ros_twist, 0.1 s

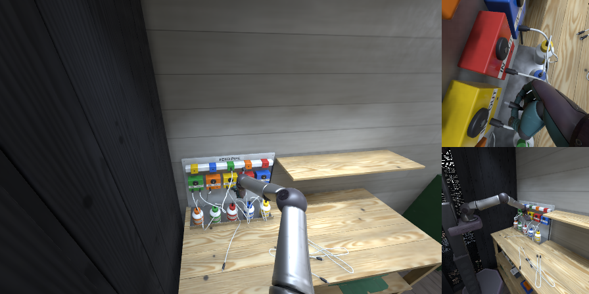R 794 -51 234, 53 55 -65, 0 -76 -65, 1, tips 18 35 106, 18 57 108, 6 45 63, -10 43 56, -22 41 51. Base. Camera 34 141 1008, 87 -11 -47, -13 -99 0

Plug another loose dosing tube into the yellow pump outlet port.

twist: {linear: {x: 0.000, y: 0.000, z: 0.000}, angular: {x: 0.00, y: 0.00, z: 0.00}}
gripper: {position: 0.000}
thumb: {thumb_x: 0.000, thumb_y: 0.000, thumb_z: 0.000}
index: {index_x: 0.000, index_y: 0.000, index_z: 0.000}
middle: {middle_x: 0.000, middle_y: 0.000, middle_z: 0.000}
ring: {ring_x: 0.000, ring_y: 0.000, ring_z: 0.000}
little: {little_x: 0.000, little_y: 0.000, little_z: 0.000}
cmd_vel: {linear: {x: 0.000, y: 0.000}, angular: {z: 0.00}}
